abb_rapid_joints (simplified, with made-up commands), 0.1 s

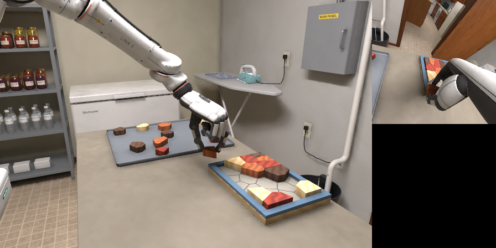R joints -18 38 87 -59 47 73, 759 136 933, 0 1 -100, 83 -56 0, 17, tips 22 41 176, 21 95 177, 9 63 92, -14 60 82, -30 59 75. Torso joints 554. Base. Camera 388 -586 1283, 35 88 -32, 93 -38 -2
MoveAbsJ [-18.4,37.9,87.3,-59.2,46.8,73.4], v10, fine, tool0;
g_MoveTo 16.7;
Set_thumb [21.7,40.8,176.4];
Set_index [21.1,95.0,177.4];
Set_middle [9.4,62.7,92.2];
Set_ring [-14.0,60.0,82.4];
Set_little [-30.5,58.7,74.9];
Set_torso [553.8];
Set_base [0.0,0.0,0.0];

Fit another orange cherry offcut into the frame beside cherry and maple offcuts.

MoveAbsJ [-16.8,40.2,83.5,-61.0,54.1,76.1], v200, fine, tool0;
g_MoveTo 1.8;
Set_thumb [21.4,45.4,175.5];
Set_index [21.6,90.2,176.5];
Set_middle [9.3,62.7,92.1];
Set_ring [-14.2,59.7,82.8];
Set_little [-30.0,58.8,74.9];
Set_base [-0.1,-0.1,0.0];
